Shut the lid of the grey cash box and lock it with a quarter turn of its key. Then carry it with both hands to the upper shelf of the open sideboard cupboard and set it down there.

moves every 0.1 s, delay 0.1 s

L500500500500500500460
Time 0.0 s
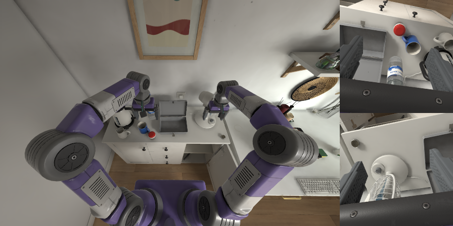C552 R564641353500600500400500501094e571568280 L469624342500600500400500501094e440561273

L502503505501497499460
L504508513501493497460
L506513521502490496460
L507517528503486495473
L508519531504484494500
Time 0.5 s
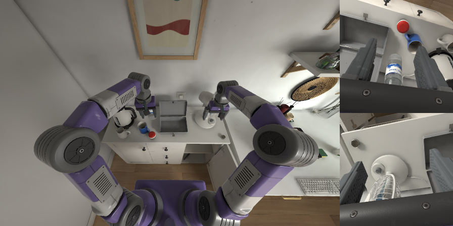C552 R564641353500600500400500501094e571568280 L471628349504600503401505489054e442562277

L509519532504484493500
L509519532504484493500
L509519532504484494500
L509519533504484494500
L509519532504484493500
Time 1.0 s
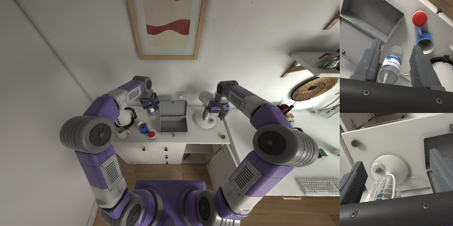C552 R564641353500600500400500501094e571568280 L476639366514598512410517461044e446567288

L508519532504484493500
L508519532504483494500
L508519532504483494500
L508519533504484494500
L508519533504484493500
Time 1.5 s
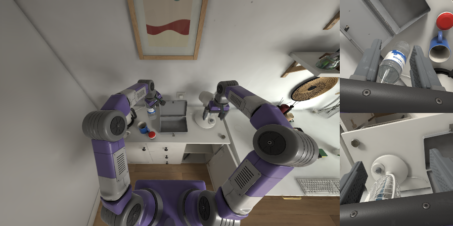C552 R564641353500600500400500501094e571568280 L480649384520595523429530437044e450574299

L508518532504484493500
L508518532504484494500
L508519532504484494500
L508519532504484494500
L507518533504484494500
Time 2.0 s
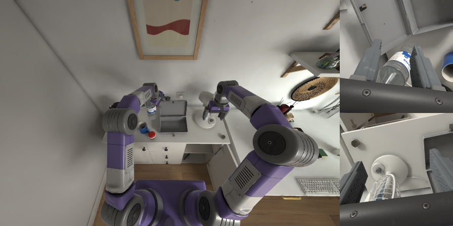C552 R564641353500600500400500501094e571568280 L485660402522591536455542421044e456584309

L507518533504484494500
L507519532504484493500
L507519532504484493500
L507518532504483494500
L507516529504485495500
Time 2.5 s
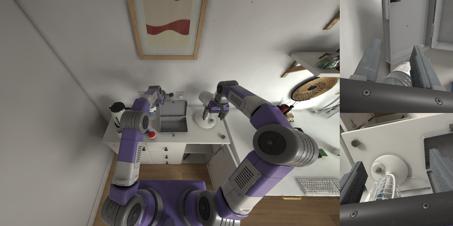C552 R564641353500600500400500501094e571568280 L488670419520586548486551415044e463599319

L506513524503488496500
L502509515502492497500
L501504506
hold
hold
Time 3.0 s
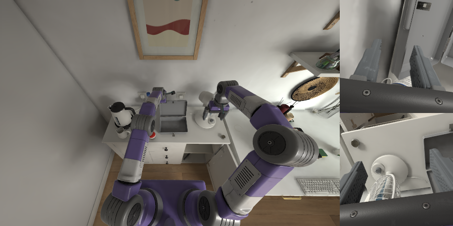C552 R564641353500600500400500501094e571568280 L490675428516583554502554416044e469612324

L501501501
L501507503
L502515505
L503523507
L503526507501501500500
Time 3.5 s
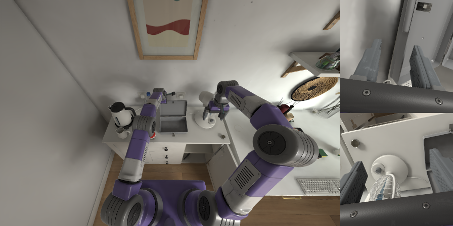C552 R564641353500600500400500501094e571568280 L491679430516583554502554416044e469616325

L502519500503501500500
L502509490504500499500
L503503484505500499500
L502502479507501499500
L502502471508502499500
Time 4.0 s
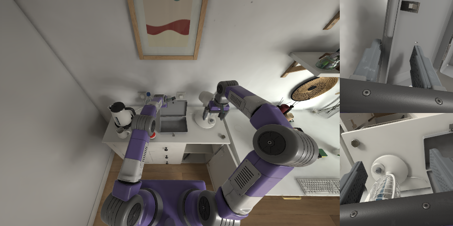C552 R564641353500600500400500501094e571568280 L492686427517578560502561421045e469613324

L502502465508502499500
L502504460509502499500
L502505457511502498500
L502506457512502498500
L501508458513503498500e492491495
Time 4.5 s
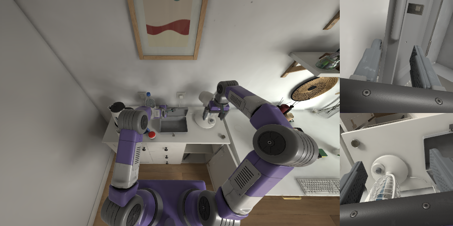C552 R564641353500600500400500501094e571568280 L493685407522563574502576435044e463594316

L502513461514503499500e497502502
L502519464514503499500e501514509
L501524469514502498500e504525514
L500528473513502498500
L500525479511502499500
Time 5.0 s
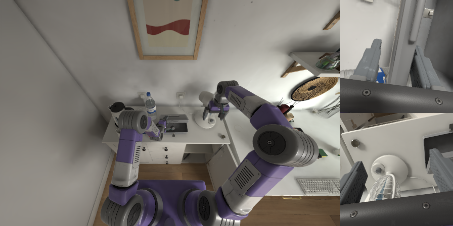C552 R564641353500600500400500501094e571568280 L493695387527542587501590456044e462597318

L500520485508502500500
L500517488507502500500
L499517489507501500500
L499518490507501499500
L499517491506501499500
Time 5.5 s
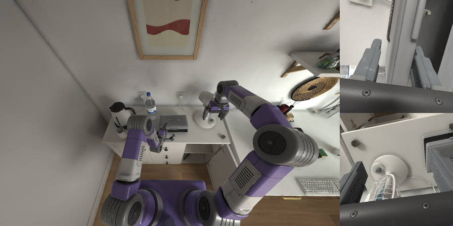C552 R564641353500600500400500501094e571568280 L493706379530528591500595470044e464614325

L497512489504501500500
L496506487503501500500e503510502
L496501486
L498500485501500500500
L507506484505501500500
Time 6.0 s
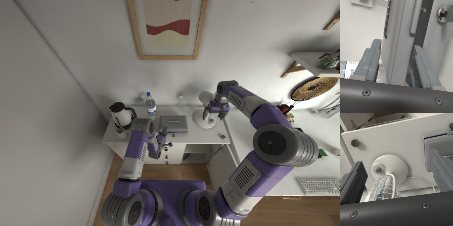C552 R564641353500600500400500501094e571568280 L492711373531522592501597476044e466623327

L517515484509503500500
L524522484512503500500
L526523485512503500500
L522519486511503500500
L517514489509503499500
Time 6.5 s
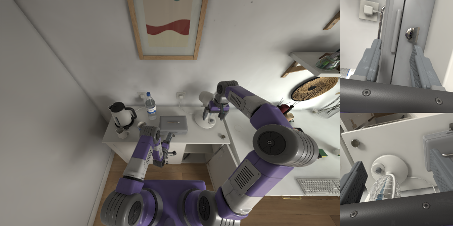C552 R564641353500600500400500501094e571568280 L502720364536506593500600494044e472641326

L509508494
L503503498
hold
hold
L501502504500500501478
L503504508e503502499
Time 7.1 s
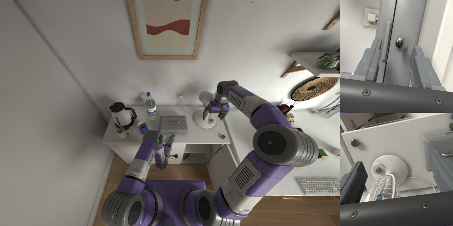C552 R564641353500600500400500501094e571568280 L505722362538500593501600500044e476650325

L505505511500500500500e505504498
L505505512
L504503511
L503502508
L501501504
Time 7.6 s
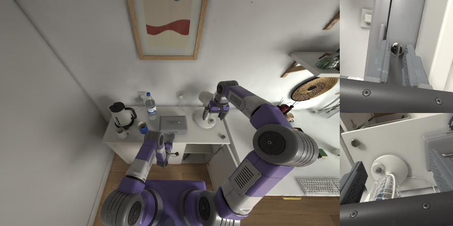C552 R564641353500600500400500501094e571568280 L508725368538500593500600500022e477651324

hold
L500500500
hold
R500501501 L500500501500500500478
R498504503502501503500
R495509506504502505500
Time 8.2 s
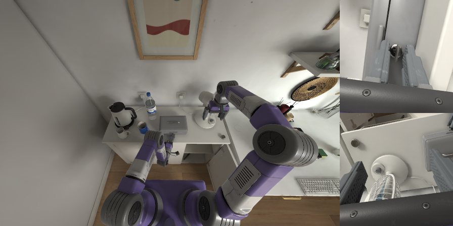C552 R564642354500600500400500501094e571568280 L508725369538500593500600500022e477651324

R493514509506502508500
R491517512507503510500 L500500499500500501500
R491517513508503510500 L500500500500500508500
R491517513508503510500 L500500500500500515500
R491518513508503511500 L500500500500500519500
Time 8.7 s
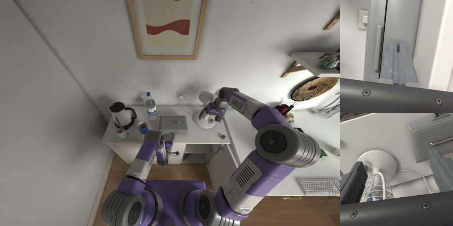C552 R560650359484598513402483505094e573569280 L508725369537503593492600500002e478650324

R491519513508503510500 L500500500500500519500
R491519514509504509500 L500500500500500519500
R490519515510505508500 L500500500500500519500e516483496
R491521515510505507500 L500500500500500519500
R491522516511505506500 L500500500500500519500
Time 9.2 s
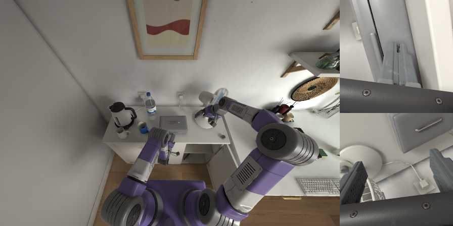C552 R555660367469590530406466508094e577572283 L508725369534517593457590499002e484642323

R491522516511506505500 L500500500500500519500
R492521516511507504500 L500500500500500519500
R492522517511507503500 L500500500500500519500
R492522517511507502500 L500500500500500519500
R492522517511507501500 L500500500500500519500
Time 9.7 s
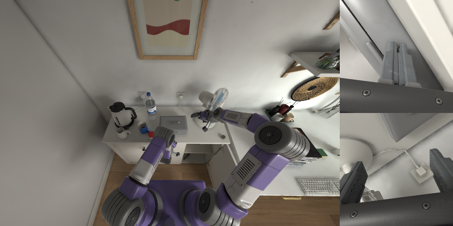C552 R550672376467580551411457510094e581578288 L508725369526528592428569499002e492634320

R493521516511508500500 L500500500500500519500
R493520515511508500500 L500500500500500519500e518492489
R493520515511508499500 L500500500500500519500
R494520515511508499500 L500500500500500519500
R494519515511508498500 L500500500500500519500
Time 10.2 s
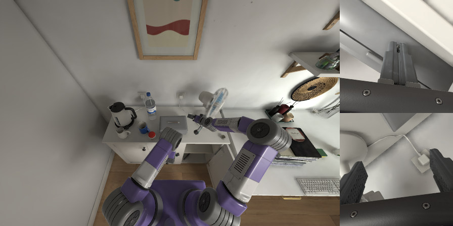C552 R546684385476567570412454514094e584588298 L508726369514536592408539498002e501630315

R495518514510509497500 L500500500500500519500
R495517512510509497500 L500500500500500519500
R496514511508507498500 L500500500500501519500
R498511508506505498500 L500500500500501517500
R499506505504503499500 L500500499500500511500
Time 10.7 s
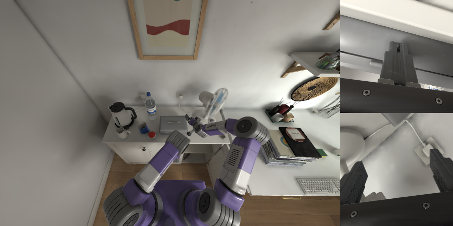C552 R544693391490555583413455519094e581600309 L507726369500540592400504498002e509628308

R499502501
hold
hold
L500500500501501501540
L500500500501501501540
L500500500500501501540
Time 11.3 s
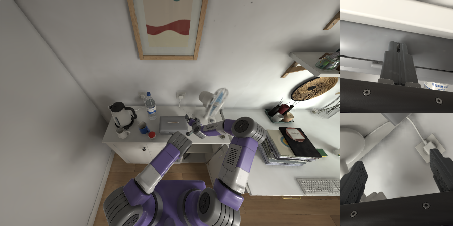C552 R544694392492553584413455520094e580603311 L508726369498539592400500498002e511628307

L500500500500500501540
L500500500500500501540
L501499500500501501540
L500499500500501501540
L500500500500500500540
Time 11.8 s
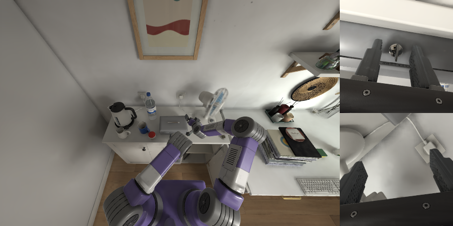C552 R544694392491553584413455520094e580603311 L508725369498539592400498499043e511628307

L500500500500500500540
L500500500500500500529
hold
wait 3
L500499499
L500495496
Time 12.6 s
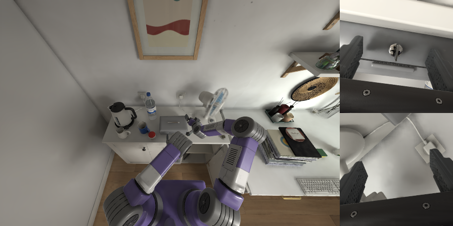C552 R544694392491553584413455520094e580603310 L508725369498539592400498498094e511628307

L500489493499500498500
L499475494496498496500
R499500500 L497462498492497494500
R496502502 L492458506490496492500
R493505504 L486461514490496490500
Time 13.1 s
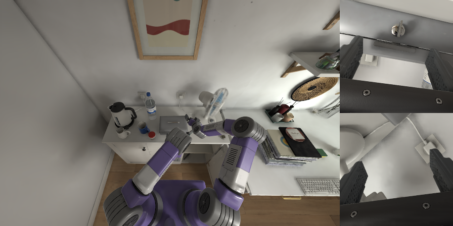C552 R543694392491553584413455520094e580603311 L507715366498545589400504496094e508614306

R490508506 L480474524493495488500
R489509508 L475487532496494487500
R488510509 L473495537499494487500
R487509509 L472498538500495487500
R487509507 L472499537501495487500
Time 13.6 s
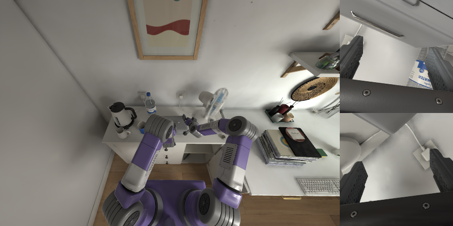C552 R538698396491553584413455519094e576607315 L496703380501554584404525485094e487599312

R487509507 L473499535501495488500
R489508506 L477498530500496490500
R492506505 L482498524500497492500
R496503503 L490499513500498495500
hold
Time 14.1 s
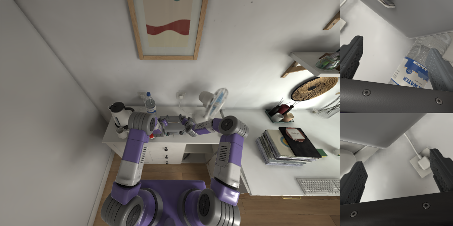C552 R532702399491553584413455520094e571612319 L483702397505553585413543478094e469602320

hold
hold
hold
hold
R500505500 L500506500
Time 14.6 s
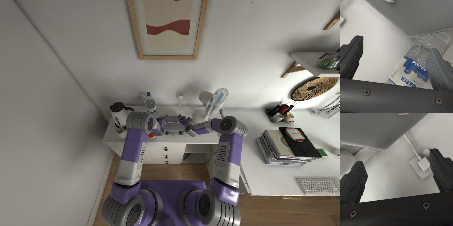C552 R532702399491553584413455520094e571612319 L482702398505553585414545477094e468603320

R500512500 L500512500
R500518500 L500517500
R499521501 L500519500500499500500
R499521500 L501521499e507518505
R497519500 L502520499e507519505
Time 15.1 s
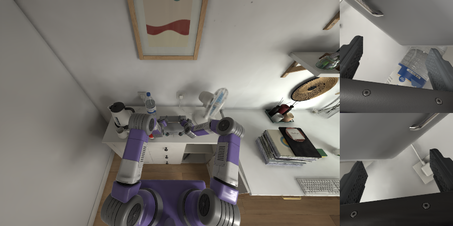C552 R531709399491553584413455520094e571618321 L482709398505553585414545477094e469608322

R493512500500499500500 L505513500e506512503
R490504500 L508505500
R489500499 L510501499
R488500499 L511500500
R486500499 L514499500
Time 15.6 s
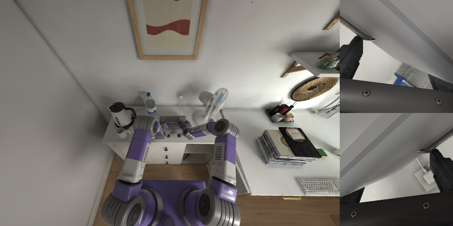C552 R529715400492553585413455519094e569623323 L484715398504553585414544476094e472614324

R483500498 L516499500
L517499500
hold
R483499498
hold
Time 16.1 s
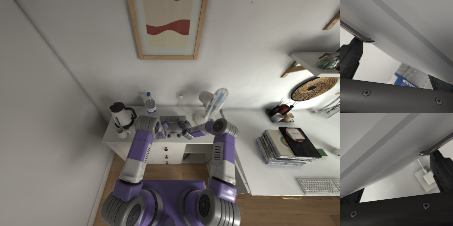C552 R529715400494553585411458520094e567623323 L484715398502554584413542475094e474614323

hold
R483496497 L516495498
R483491495 L516491497
R483486493 L516485495
R483482492 L516481494
R484483493 L517482494
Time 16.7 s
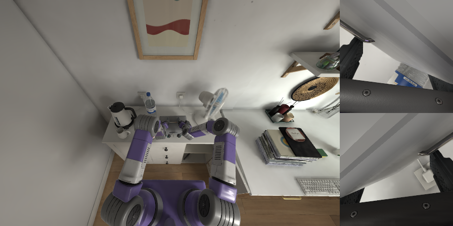C552 R529712398494553584412458520094e567621322 L484712396502554584413542475094e473611322

R484486495 L516485496
R483490497 L516490498
L516493499
R483495498
hold
R484495496 L517494498
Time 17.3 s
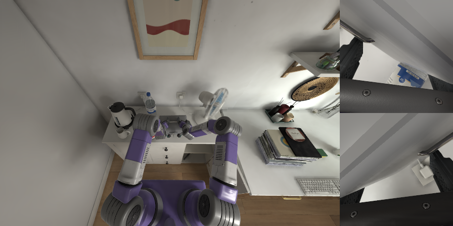C552 R529709396494554584412458520094e568617321 L484709395502554584413542475094e473607321

R488495487500499504500 L521494489
R494494476499499504500e511493494 L525493478499502496500
R500493465498499503500e515489491 L530492466498502496500
R503492458497499503500e516488489 L532492460498502496500
R505493455497500504500 L533493457498502496500
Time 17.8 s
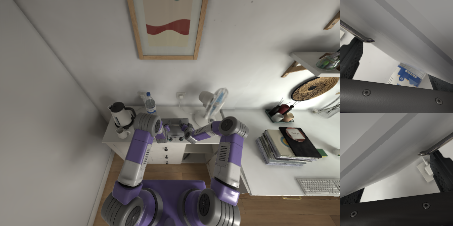C552 R533708385495556583412459522094e572613318 L489708384503556583413541475094e476604319

R506494455497500504500 L533493457498502496500
R508494456 L534493458498502496500
R510494457498499503500 L536493459498502497500
R515495459497500503500 L540493461498502497500
R519495463497500504500 L543494463498502496500
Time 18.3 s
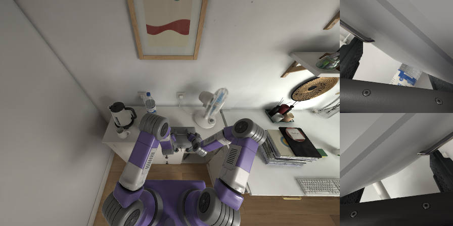C552 R545706362496560580412460526094e583607311 L500707362504560580412540474094e484598313

R523495466497499504500 L546494467498502496500
R526496469498499503500 L549494470497502497500
R530496473498499503500 L553494473498501497500
R532496477498499503500 L555495476498501496500
R534497479498499503500 L556495478498501496500
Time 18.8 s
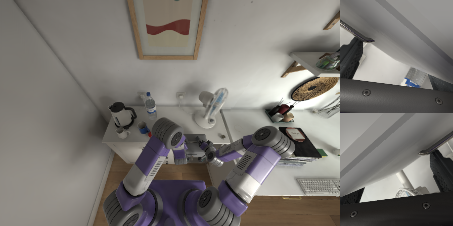C552 R565705346496564577413460528094e596600297 L520706346505564577412539473094e497595304

R534497481498499503500 L556495480
R534497482498500503500 L557495482499501497500
R535497484498500503500 L557495483498501497500
R534498487 L556495486
R532498490499499502500 L554495488
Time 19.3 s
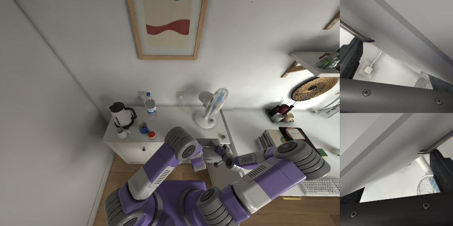C552 R589705337496566575413461530094e604594280 L544706338505567574412538472094e509598295

R525498494 L548495491
R517497497 L539495494500500496500
R504497499 L526495496
R494498500 L516494498
hold
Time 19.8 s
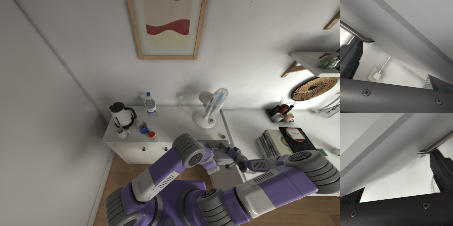C552 R603705334496567574412462530094e607593271 L559706335505567574412538471094e516603290

hold
hold
R488500500e501502497 L510497498
R488504500e501506497 L510501498e501504496
R488509500e500510499 L510505498e501509496
R488513501e499514500 L510509499e500513498
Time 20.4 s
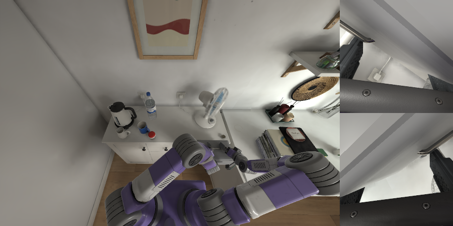C552 R604705334497567574412462530094e608594270 L559706335505567574412538471094e517603290

R488516501e499517500 L510512499e500517498
R488520501e500521500 L510516498e501520498
R489523501e501524501 L511519498e502523499
R489524500e501524502 L511520498e502524499
R489522500e500523501 L511519499e501522499
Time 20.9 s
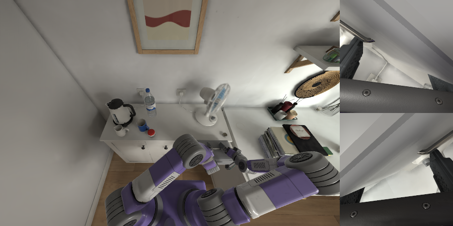C552 R604706335496567574412462530094e608595270 L559707335505567574412538471094e517603290

R488521501e500522501 L510518498e501521499
R488519501e499520500 L510515498e500519498
R488520501e500521500 L510516498e500520498
R488519500e499520500 L510515498e500519498
R488519500e499520500 L510516498e500519499
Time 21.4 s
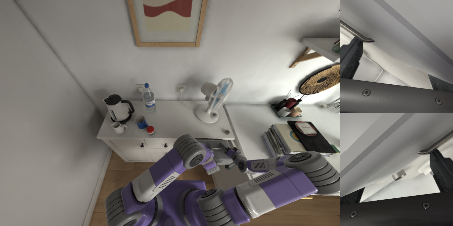C552 R604707335497567574412462530094e609595271 L559707335505567574412538471094e517604290

R488520501e500520501 L510516499e501520499
R488519501e500520501 L510516499e501519499
R489516501e499517500 L511512498e500517498
R489517500e499518500 L511513498e500518498
R488518500e499519500 L510514498e500518498
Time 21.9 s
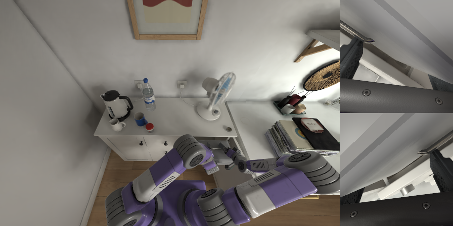C552 R604707334497567574412462530094e609595271 L559708335505567574412538471094e517604290

R488520501e500520500 L510516498e500519498
R488518501e499519500 L510514498e500519498
R488518500e499519500 L510515498e500519498
R488519500e499520500 L510515498e500519499
R488519501e499520500 L510516499e500520499
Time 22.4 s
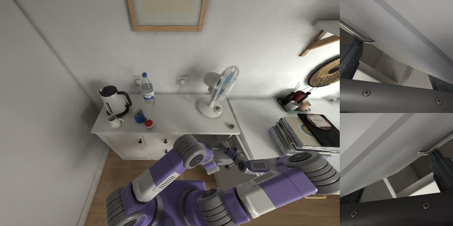C552 R604707334497567574412462530094e609595271 L559707335505567574412538471094e517604290

R489520501e500521500 L511516499e501520498
R489519501e499520500 L511515498e501519498
R488520500e499520500 L510516498e500520498
R488520500e499521500 L510516498e500520499
R488520501e500521500 L510516498e500520499
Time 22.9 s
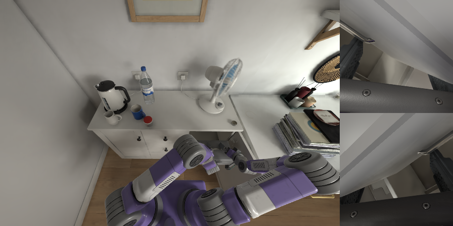C552 R604707334497567574412462530094e609595271 L559707335505567574412538471094e517604290

R489519501e499520500 L511515498e500519499
R489517501e498518500 L510513499e500518498
R488513501e497514498 L510510499e498515498
R488509500e497510498 L510505498e498510498
R489504500e498505499 L510501498
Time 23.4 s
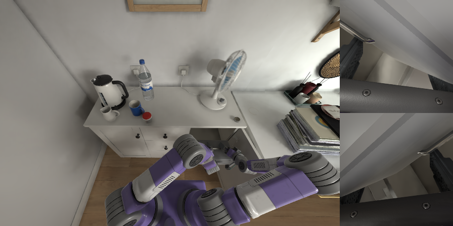C552 R603706335496567574412462530094e608594270 L559706335505567574412538471094e517603290

R489500501
hold
hold
hold
R488509506501499503500 L511504504501501497500
R488520513503499503500 L511515511503501497500
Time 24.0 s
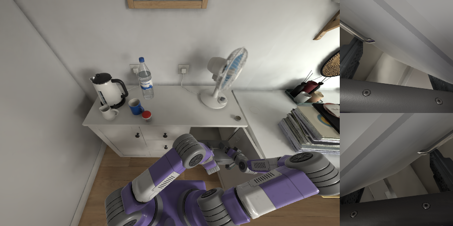C552 R603705334496567574413462530094e608594270 L559706335505567574412538471094e517602290

R487531520504499504500 L510526518504500497500
R486534525505499504500 L510529522505500496500
R485532529505499503500 L510527527505501496500
R485527532504499503500 L511522531505501497500
R485519535504499503500 L512514532505500497500
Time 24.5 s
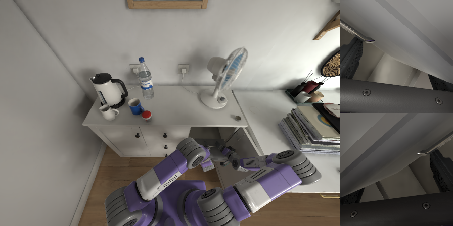C552 R603721345496561579412460527094e613613279 L558721346505562579412540475094e521618293

R485513536504499504500 L512508533505500496500
R485508537504499504500 L513503534504501496500
R485506537503499504500 L513501534504501496500
R484504536503499504500 L513500534
R484503535502499504500 L513499532503501496500
